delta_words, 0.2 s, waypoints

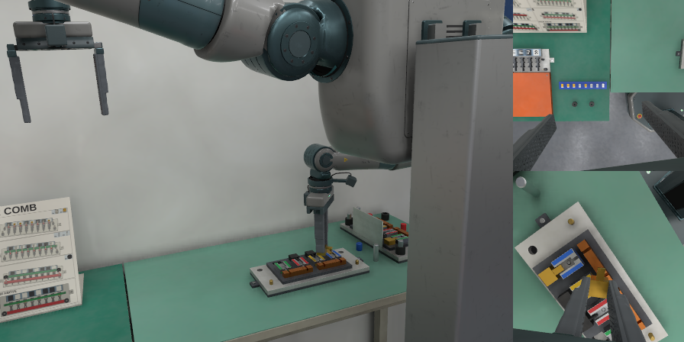R 162 514 1115, 1 100 -1, -38 -1 -92, 25. L -373 73 822, 0 100 0, 88 0 48, 128. Base. Camera 608, -1 25 97, 100 5 0

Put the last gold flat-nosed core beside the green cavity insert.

R left 100 down 10 away 20 cw 36 close 25 L right 1 away 1 tipaway 0 B500501500
